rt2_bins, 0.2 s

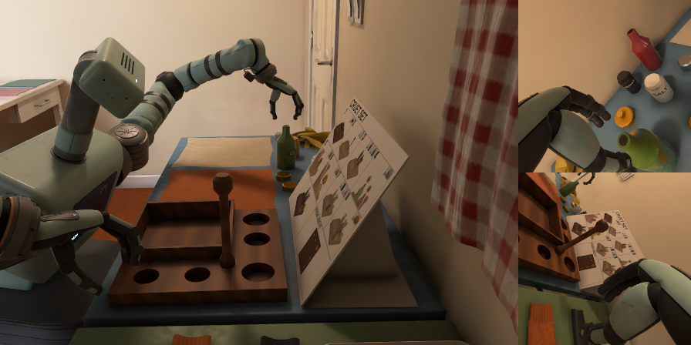R 417 -354 172, 38 14 -91, 52 79 33, 40, tips 13 13 104, 18 66 105, 4 65 105. L 551 461 160, 0 0 -100, -100 -9 0, 46, tips 13 -10 105, 18 -69 105, 4 -69 105. Base. Camera 671 -783 482, -15 92 -37, 99 15 -2

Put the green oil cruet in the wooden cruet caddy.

0 128 128 128 128 128 128 129 128 128 128 128 128 128 128 128 128 129 128 117 128 128 126 109 128 128 128 128 128 128 128 128 128 128 128 128
